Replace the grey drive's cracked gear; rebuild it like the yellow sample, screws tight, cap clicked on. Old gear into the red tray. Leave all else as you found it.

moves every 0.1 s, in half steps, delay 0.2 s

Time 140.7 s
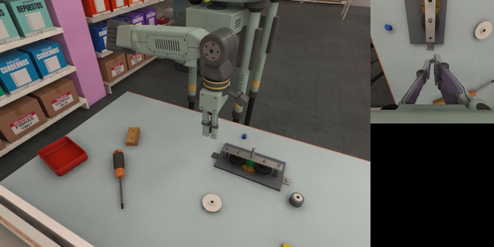C539 R513604373500600499454499411007e445558435

R394508542
R391508544e473510598
R390506543e482496605
R392506543e488502596
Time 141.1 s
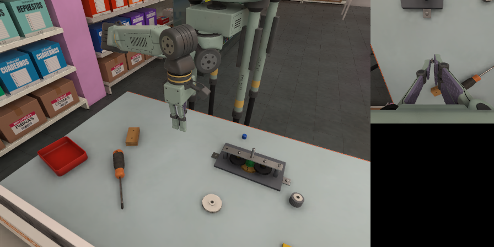C539 R491606382501600499454500411007e436564455

R394510542e492514586
R392516543e500500588
R397522540e504498581
R418530532
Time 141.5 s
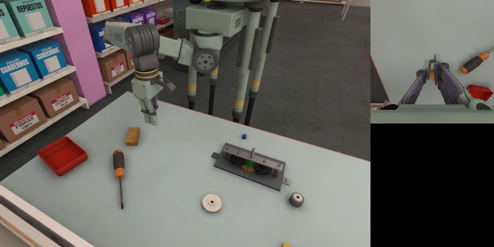C539 R468607390501600499454500411007e434565475

R445538521
R473532510
R491522504
R500510500
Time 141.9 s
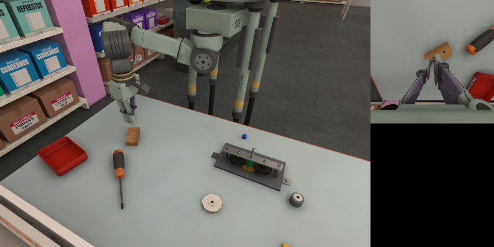C539 R452614396501600500454500411007e434569484

hold
hold
hold
hold
R502512499
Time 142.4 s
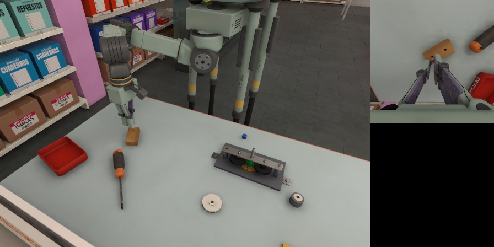C539 R452616396500600500454500411007e434569484

R502524499
R500524500
R500514500
R500510500
R500508500
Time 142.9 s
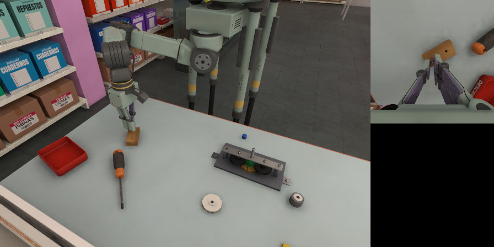C539 R452620396500600500454500411007e433571484

R500506500
hold
hold
hold
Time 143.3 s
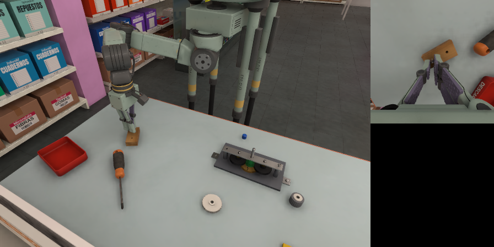C539 R452621396500600500454500411007e433572484

R500504500
R500508500
hold
hold
R500502500500500500505
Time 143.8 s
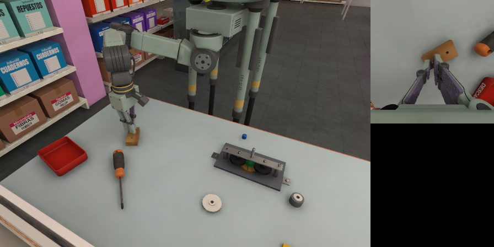C539 R452622396500600500454500411007e433572484

hold
hold
hold
R500500500
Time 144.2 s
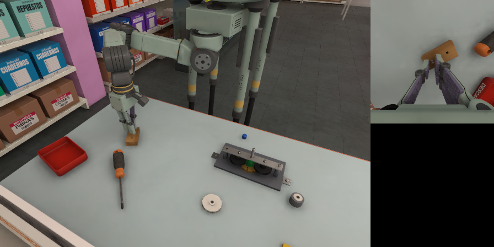C539 R452622396500600499454500411012e433572484

R500494500
R500488500
hold
R500496500
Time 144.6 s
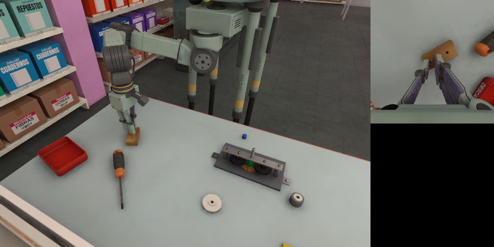C539 R452621396500600500454500411012e433572484

hold
hold
R500488500
R503474498500500500507
R519460493
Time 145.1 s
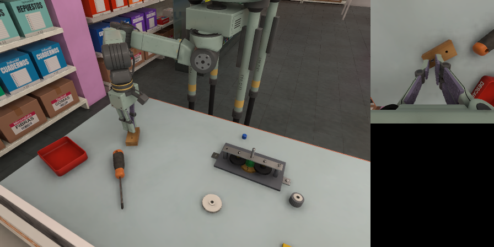C539 R452620396500600500454500411012e433571484

R537456483
R563460472
R585468462
R595478460
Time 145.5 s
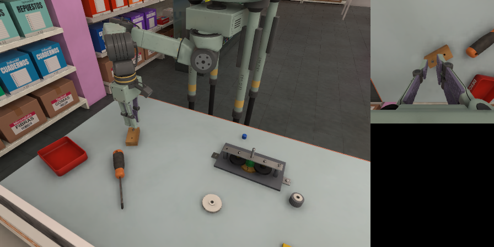C539 R460611393500600500454500411019e434565479

R600484457
R599488458
R600490457
R600490457
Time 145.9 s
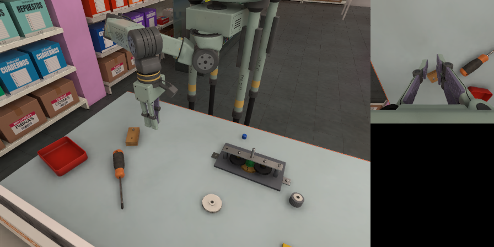C539 R480607385500600500454500411019e437559463

R598490456
R598490456e527504402
R600490457e532510398
R600490457e544496405
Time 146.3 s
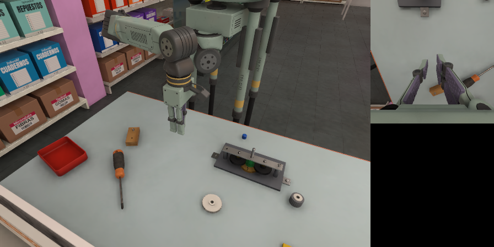C539 R501605376500600500454500411019e443555444

R598490456e553486413
R600488457e555508405
R598490456e559514407
R599490455
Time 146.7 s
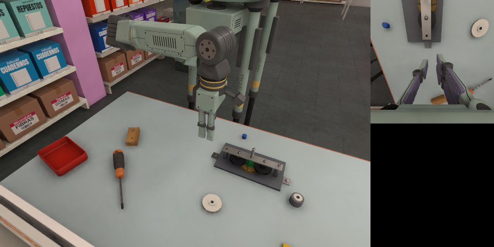C539 R521603367500600500454500411019e453554424

R600492457
R600494457
R600498457
R594510458
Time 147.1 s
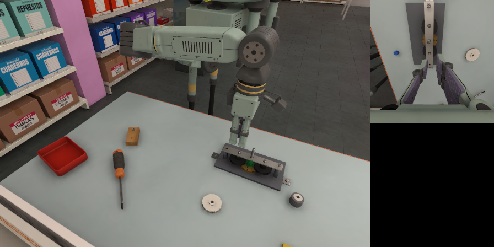C539 R542601358500600500454500411019e469553408

R591524460
R568544468
R545558478
R520554490
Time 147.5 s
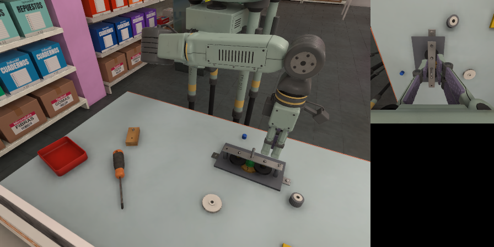C539 R561606350500600500454500411019e484555397

R505538497
R498518501
hold
hold
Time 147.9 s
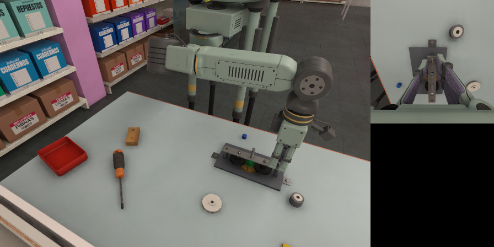C539 R563614349500600500454500411019e485559395

R499500498500500500488
hold
hold
hold
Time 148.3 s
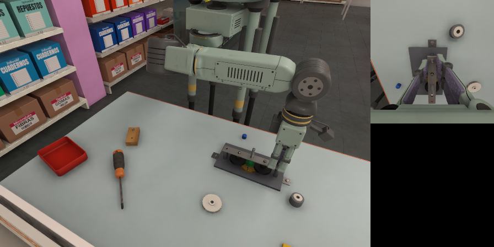C539 R563614349500600500454500411013e485559395

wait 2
R500496500500500500497
R500488500
R500478500
R498466501
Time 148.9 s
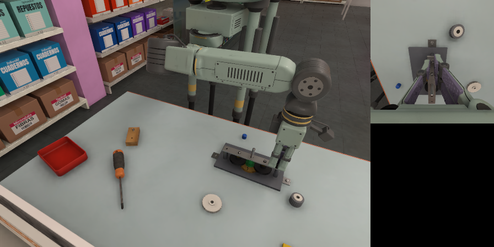C539 R563614349500600500454500411008e485558395

R484450505
R464440514
R434450523
R409468533
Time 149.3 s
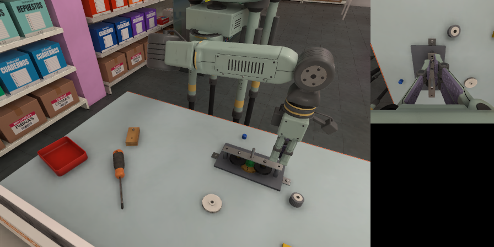C539 R561606349500600500454500411007e483554398

R392486536
R389498538
R392506539
R390510540
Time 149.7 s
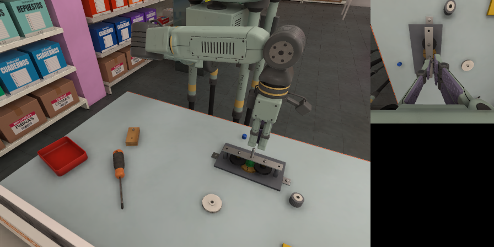C539 R542599356500600499454499411007e467553410

R387510539
R389510538
R389510538
R391508537
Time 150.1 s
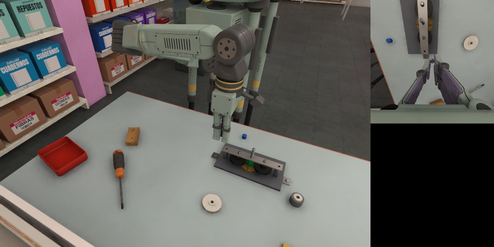C539 R519601364501600499454499411007e451556426

R389510538
R390510540
R392510539
R391510537e475502590
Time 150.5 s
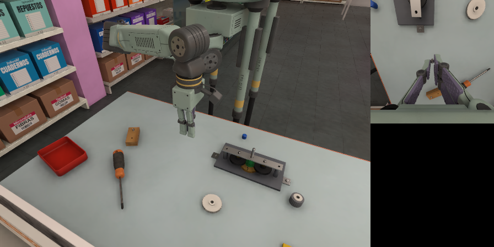C539 R496603372501600499454500411007e440562443

R391510537e482496590
R392512539
R393518538
R399526535e496500572
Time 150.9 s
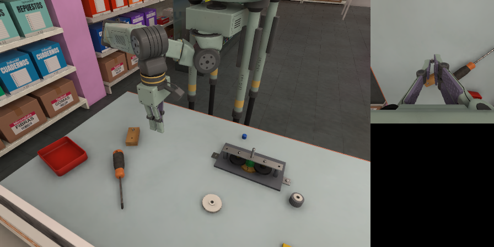C539 R474605380500600499454500411007e435564462

R419536529e500494559
R446540520
R475536509
R491524501
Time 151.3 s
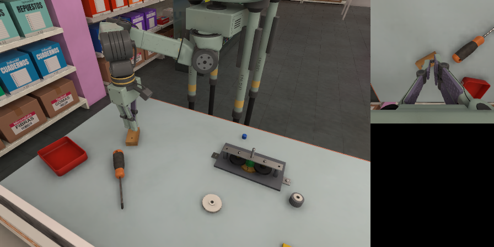C539 R455611386501600500454500411007e434566474

R500510500
hold
hold
hold
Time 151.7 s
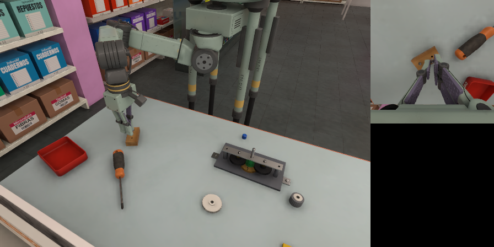C539 R453616387500600500454500411007e433567474

R500512500
R500524500
R499524498
R499516498
R500510500
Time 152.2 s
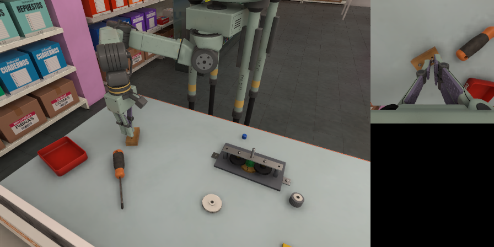C539 R453619387500600500454500411007e433569474

R501508502
hold
R500502500
hold
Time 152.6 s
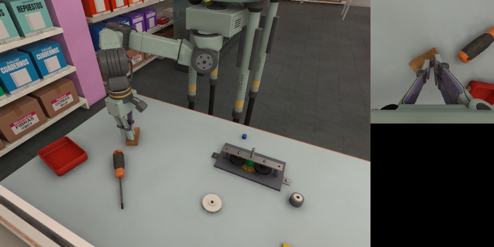C539 R453621387500600500454500411007e433570475

hold
R500504500
R500508500
hold
hold
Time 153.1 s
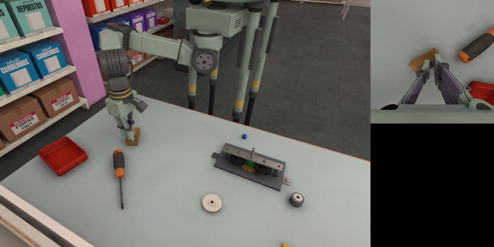C539 R453621387500600500454500411007e433570475

hold
R500500500500500500505
hold
hold
hold
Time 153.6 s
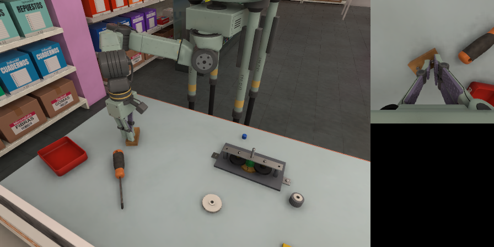C539 R453622387500600500454500411009e433570475

R500496500
R500490500
R500490500
R500494500
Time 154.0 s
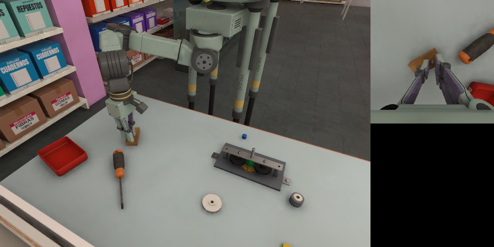C539 R453621387500600500454500411013e433570475

hold
hold
hold
R500488500
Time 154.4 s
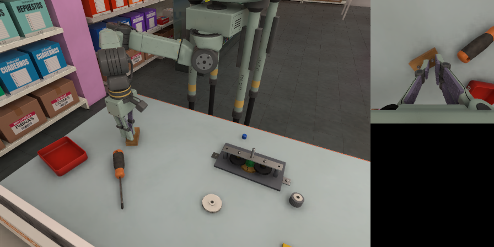C539 R453620387500600500454500411013e433569474

R502472499500500500525
R514448496
R531432489
R559432481
R581448474
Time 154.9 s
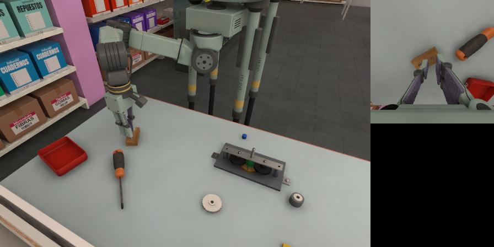C539 R454613386500600499454500411024e434564473

R598466468
R604478466
R607488467
R607492467
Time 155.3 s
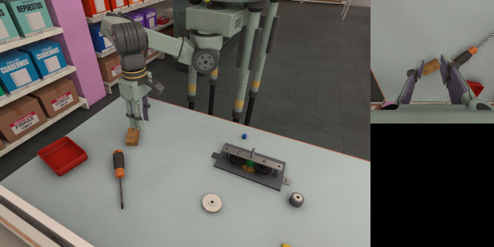C539 R472603381500600500454500411038e438557461

R606494465
R604494466e525502413
R604494466e528508411
R606496465e538498411
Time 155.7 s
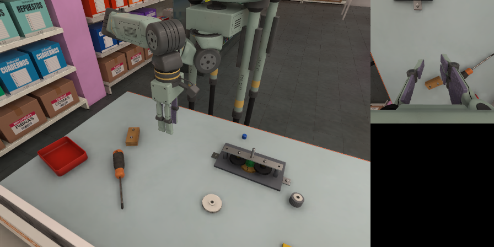C539 R494601374499600500454500411038e443553445

R604494466e548488416
R605494468e548510409
R607496467e556512409
R606498465
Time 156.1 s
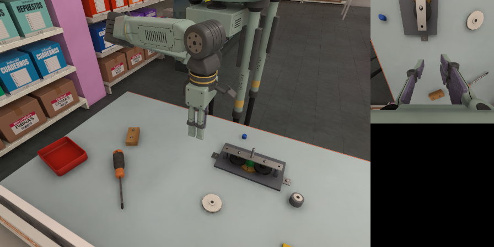C539 R516600367500600500454500411038e452553426

R606502465
R601510468
R580522472
R558534479
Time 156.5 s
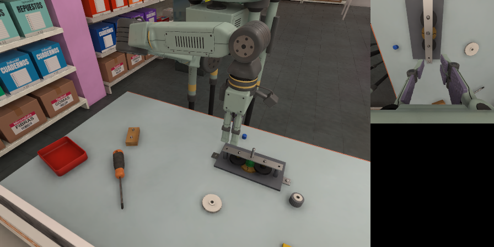C539 R538600360500600500454500411038e467552410

R527548490
R508558497
R500556500
R498544501
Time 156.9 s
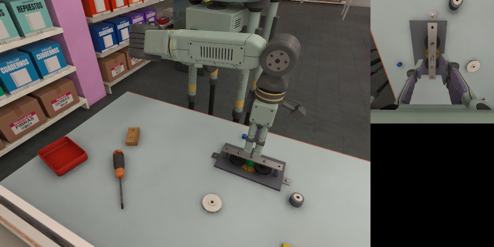C539 R548608357500600500454500411038e472555405

R498524501
hold
hold
R502500499500500500477
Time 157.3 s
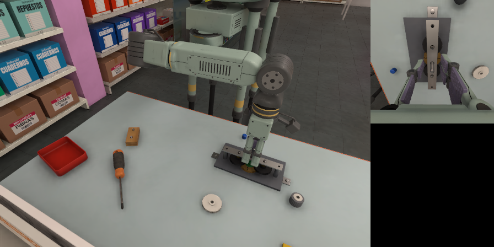C539 R548615357500600500454500411038e471558404

hold
R500500500
hold
hold
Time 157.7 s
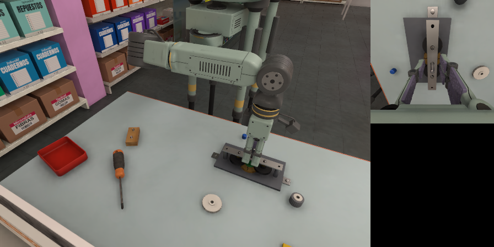C539 R548615357500600500454500411027e471558404

hold
hold
hold
hold
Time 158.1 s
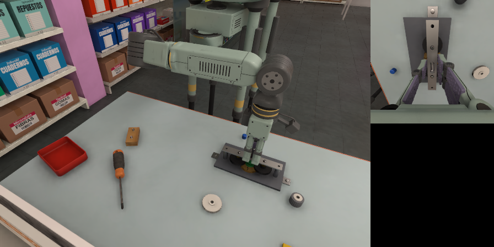C539 R548615357500600500454500411023e471558404

hold
R500482500
R500464500
R500444500
R502436499
